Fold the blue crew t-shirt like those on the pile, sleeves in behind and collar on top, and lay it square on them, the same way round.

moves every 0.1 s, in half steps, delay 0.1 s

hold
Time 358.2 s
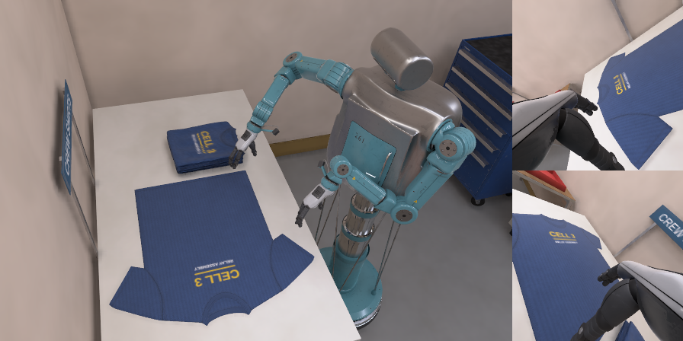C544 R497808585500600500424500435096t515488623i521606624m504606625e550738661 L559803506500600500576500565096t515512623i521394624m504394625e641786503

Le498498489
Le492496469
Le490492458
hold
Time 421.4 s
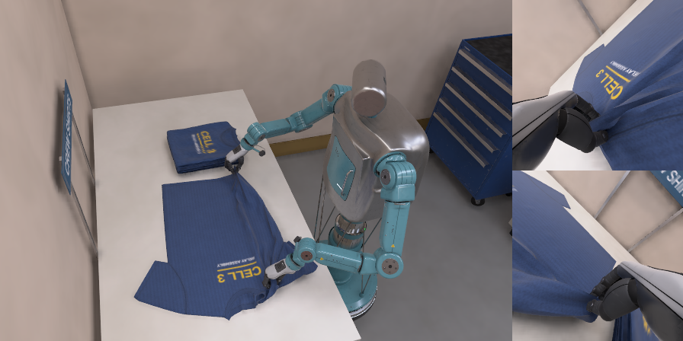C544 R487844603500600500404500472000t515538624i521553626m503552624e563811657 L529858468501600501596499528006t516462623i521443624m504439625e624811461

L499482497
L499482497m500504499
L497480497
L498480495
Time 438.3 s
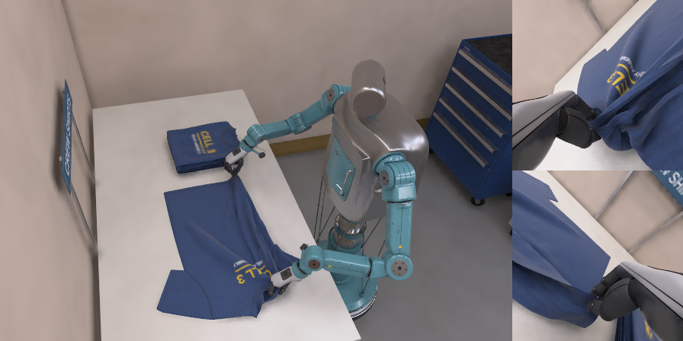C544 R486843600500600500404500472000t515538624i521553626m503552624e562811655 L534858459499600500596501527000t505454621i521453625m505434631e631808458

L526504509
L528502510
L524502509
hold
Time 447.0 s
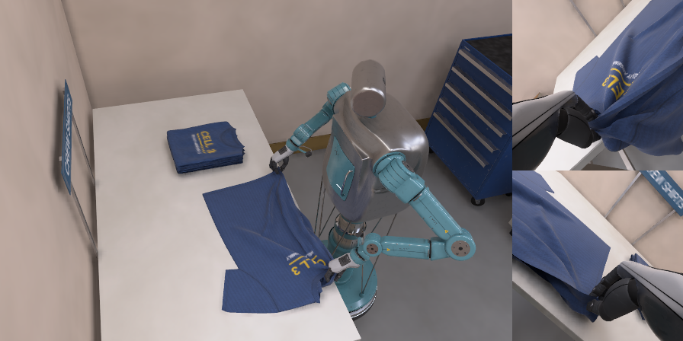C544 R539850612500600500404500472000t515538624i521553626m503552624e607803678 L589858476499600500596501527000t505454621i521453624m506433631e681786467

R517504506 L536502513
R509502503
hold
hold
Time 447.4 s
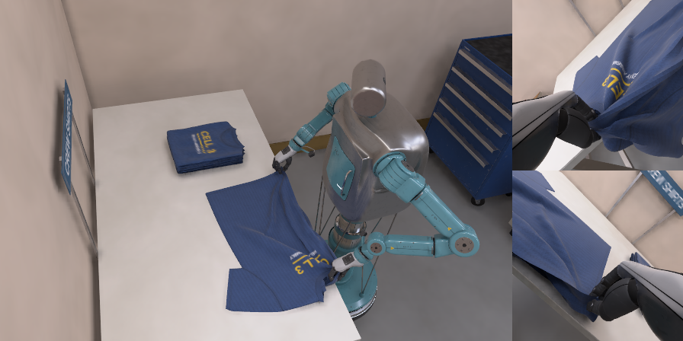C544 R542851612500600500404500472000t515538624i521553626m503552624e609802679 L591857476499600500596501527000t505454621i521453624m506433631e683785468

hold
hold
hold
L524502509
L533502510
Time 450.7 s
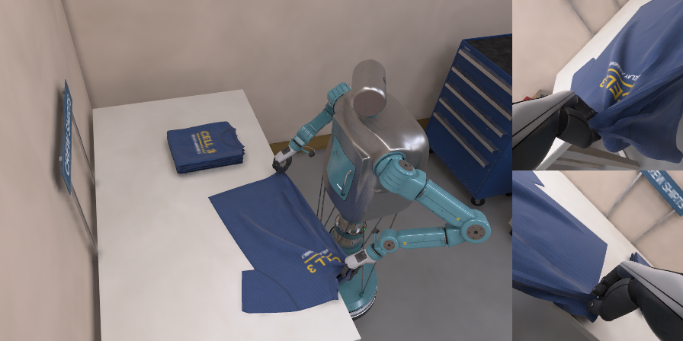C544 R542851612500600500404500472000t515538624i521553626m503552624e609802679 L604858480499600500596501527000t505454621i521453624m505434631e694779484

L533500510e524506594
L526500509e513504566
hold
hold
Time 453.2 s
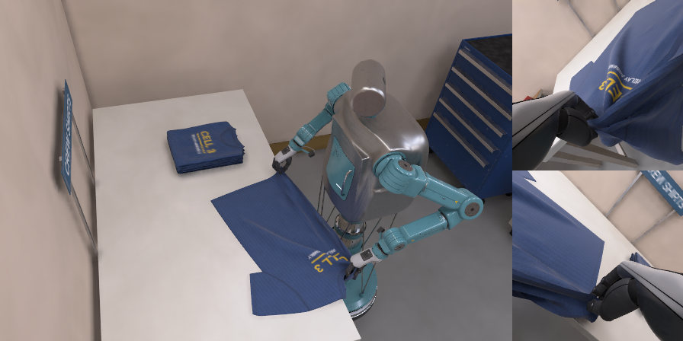C544 R541851612500600500404500472000t515538624i521553626m503552624e609802679 L609858482499600500596501526000t503447618i521455624m506428632e697782506

hold
hold
L527500508e503492533
L533500510e503492552
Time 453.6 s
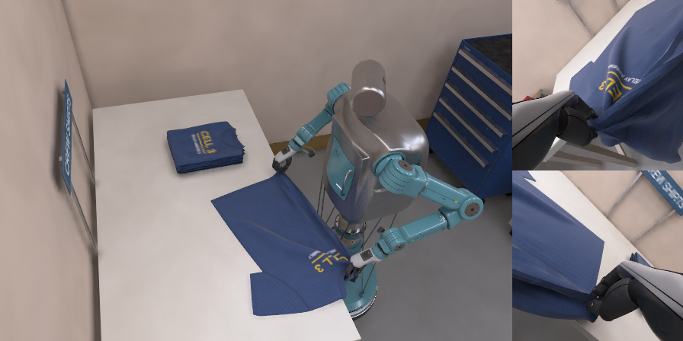C544 R541851612500600500404500472000t515538624i521553626m503552624e609802679 L609858482499600500596501526000t502446618i521455624m506428632e697782507

L536498511e501490562
L536498511e501488558
Le502488543
L527500508
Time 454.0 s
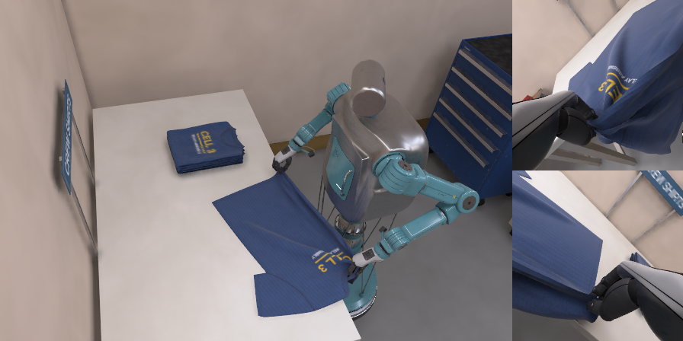C544 R541851612500600500404500472000t515538624i521553626m503552624e609802679 L612858483499600500596501526000t501443616i521455624m506429631e696783515

hold
Lt515493497
hold
hold
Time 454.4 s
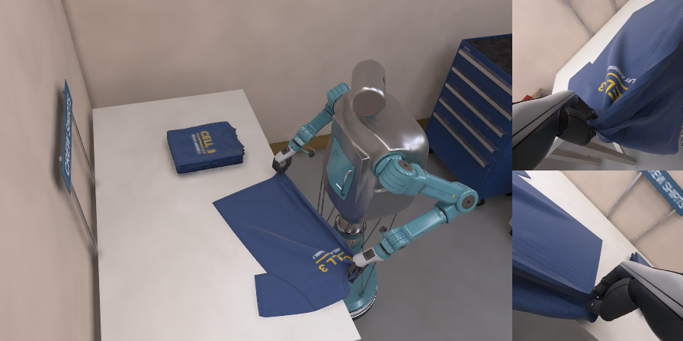C544 R541851612500600500404500472000t515538624i521553626m503552624e609802679 L612858483499600500596500526000t502443615i521455624m506429631e696783516

hold
Lt515493498
hold
Li498514493
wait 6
L521506506
L520514505
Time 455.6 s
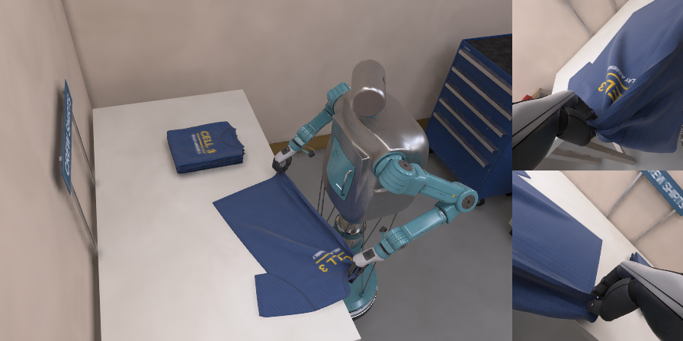C544 R541851612500600500404500472000t515538624i521553626m503552624e609802679 L612858483499600500596500527000t501443616i521455624m506430631e696783516

L520518505
L518518504
L516520503
L515522505
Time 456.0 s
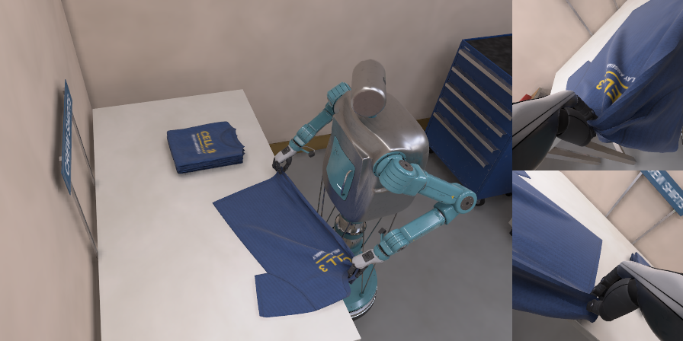C544 R542851612500600500404500472000t515538624i521553626m503552624e609802679 L612862483499600500596501527000t501444616i520455624m506432630e695785516

L515516505
hold
hold
hold
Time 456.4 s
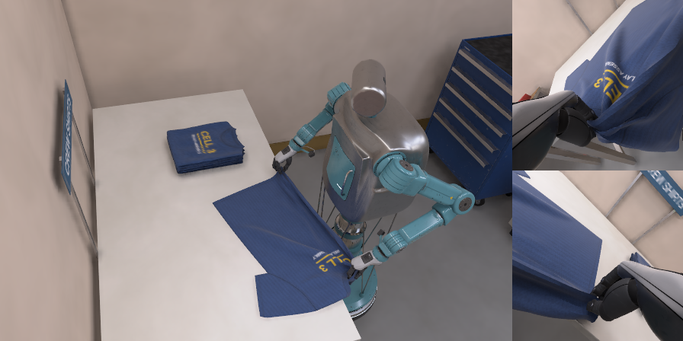C544 R542851612500600500404500472000t515538624i521553626m503552624e609802679 L611863483499600500596501527000t501444616i520456624m505434630e695786516

L516506503
L514514503
L510524501
L508528501
L508530501
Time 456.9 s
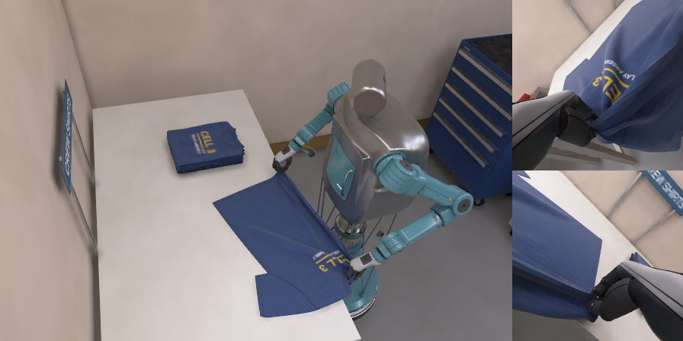C544 R542850612500600500404500472000t515538624i521553626m503552624e609802679 L610867482499600500596501527000t501445616i520456623m505435630e693789516

L506530500
L506530500
L510522501
hold
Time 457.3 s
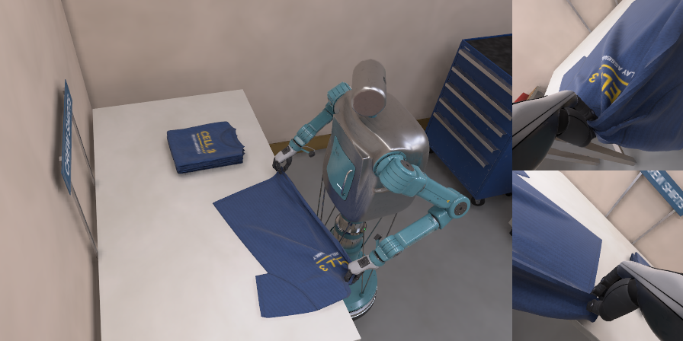C544 R542851612500600500404500472000t515538624i521553626m503552624e609802679 L609871482499600499596501527000t501445616i520457623m505436630e692792515

hold
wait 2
L509518503
L506528502
L504532499
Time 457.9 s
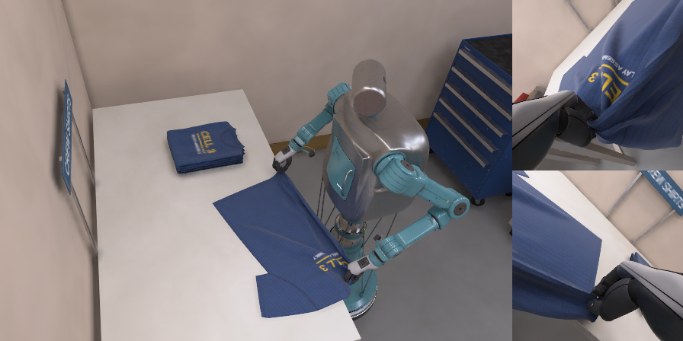C544 R542850612500600500404500472000t515538624i521553626m503552624e609802679 L609872482499600499596501527000t501445616i520457623m505436630e691793515

L506532500
L506532502
L506532502
hold
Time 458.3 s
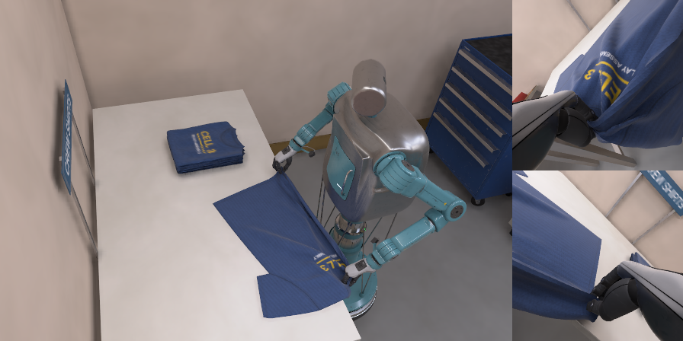C544 R542850612500600500404500472000t515538624i521553626m503552624e609802679 L607876481499600499596502527000t500444616i520457623m505437629e689796514

L514518503
hold
hold
hold
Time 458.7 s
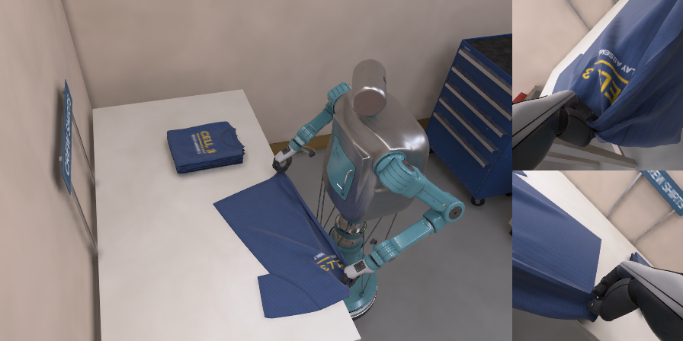C544 R542851612500600500404500472000t515538624i521553626m503552624e609802679 L607877481498600499596502527000t500444616i520457623m505438629e689796514

L512524502
L509534503
L509538503
L512540502
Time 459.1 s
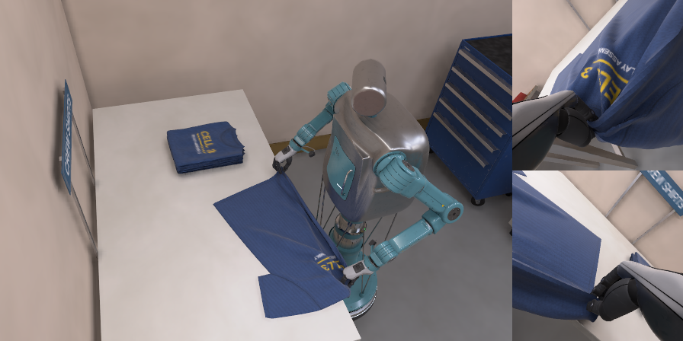C544 R542850612500600500404500472000t515538624i521553626m503552624e609802679 L605879481498600498596503527000t500443615i520457623m505438629e687798514

L514542503
L514542503e487516500
L516538503t516495500
hold
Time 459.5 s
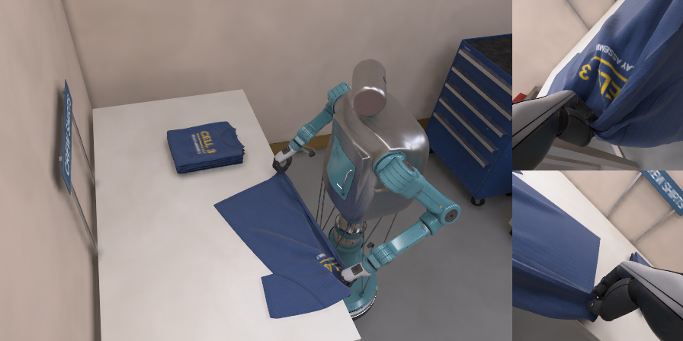C544 R542851613500600500404500472000t515538624i521553626m503552624e609802679 L604882481497600497596504527000t501441613i520457623m505438629e686800514

hold
hold
hold
hold
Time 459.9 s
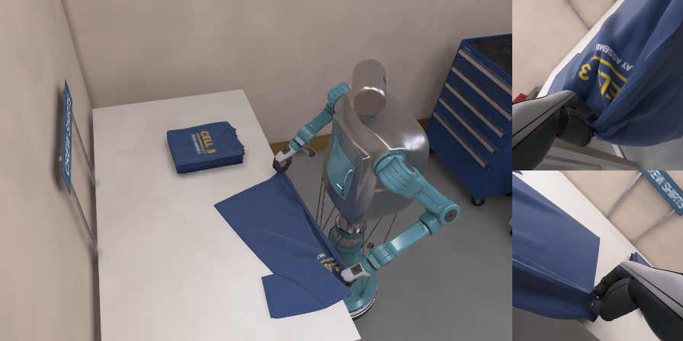C544 R542851613500600500404500472000t515538624i521553626m503552624e609802679 L604882481497600497596504527000t501441613i520457623m505438629e686800514

hold
hold
hold
hold
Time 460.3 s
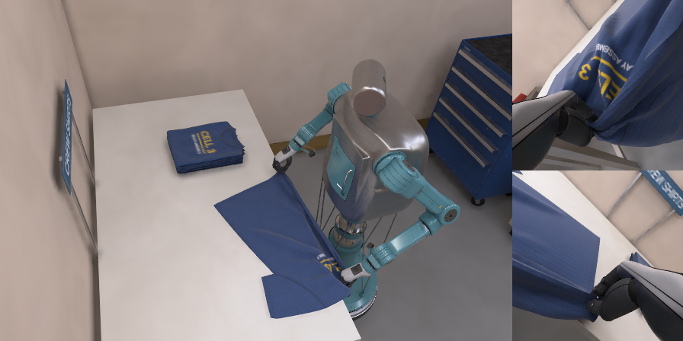C544 R542851613500600500404500472000t515538624i521553626m503552624e609802679 L604882481497600497596504527000t501441613i520457623m505438629e686800514

hold
hold
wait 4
L521532506
L523536506
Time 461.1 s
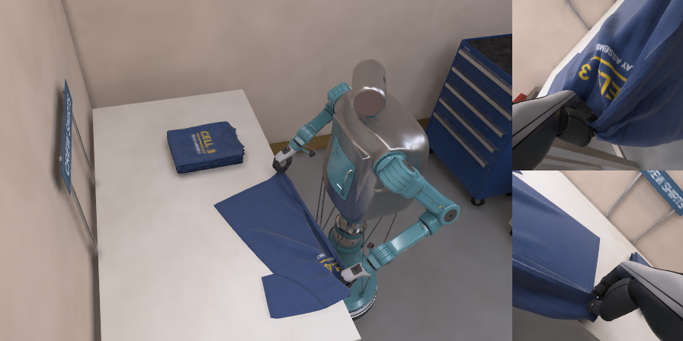C544 R542850613500600500404500472000t515538624i521553626m503552624e609802679 L604882481497600497596504527000t501441613i520457623m505438629e686800514

L523538506
L523540506
hold
hold
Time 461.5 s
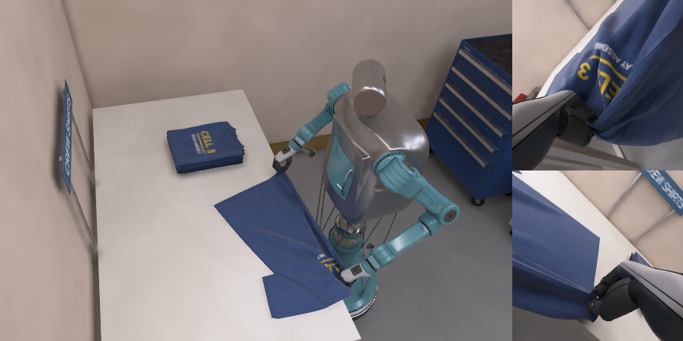C544 R542851613500600500404500472000t515538624i521553626m503552624e609802679 L604883481496600496596505527000t501440613i520457623m505438629e685800514

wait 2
L525538507
L527542508
L527546508
L529546508
L529544508m500522491
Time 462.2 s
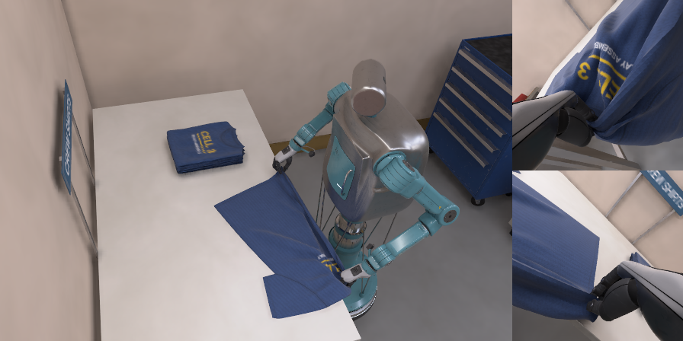C544 R542851613500600500404500472000t515538624i521553626m503552624e609802679 L604884480495600496596506527000t501439612i520457623m505437629e685801514

Lt515499503
hold
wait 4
L529532508513498488500
L529522508514498486500
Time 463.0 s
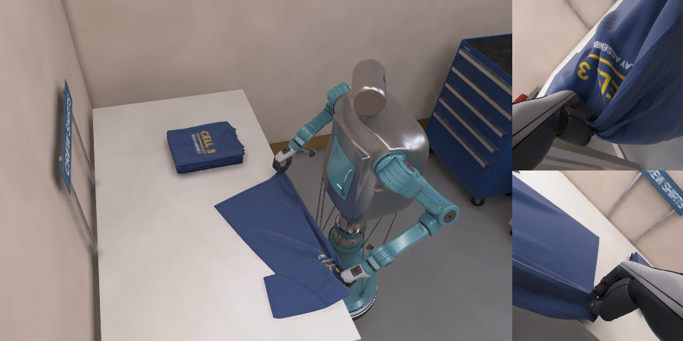C544 R542851613500600500404500472000t515538624i521553626m503552624e609802679 L604884481495600496596506527000t501438612i520457623m505437629e685800514

L525514507514496484500e502498488
L523504506516496485500e506494479
L522494504514496486500e511488468
L519486500511496487500e515484465
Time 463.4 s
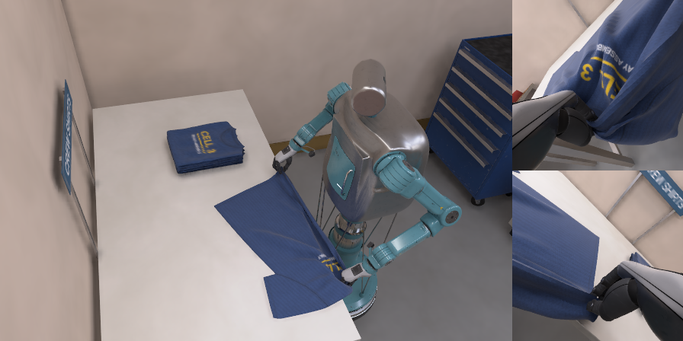C544 R542850612500600500404500472000t515538624i521553626m503552624e609802679 L606881481501600501596498528000t501439612i520457623m505437630e687799511

L517482500e516480467
L513480500
L511480500505498498500t515498502
L509484499
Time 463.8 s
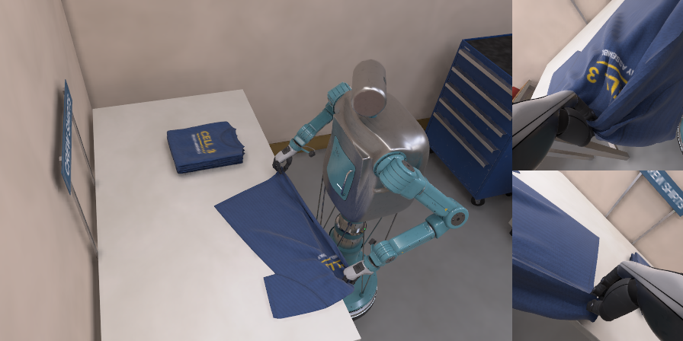C544 R542850612500600500404500472000t515538624i521553626m503552624e609802679 L608876481505600504596494529000t501441613i520458623m505438630e690795507

L507492498
L504498499
hold
hold
hold
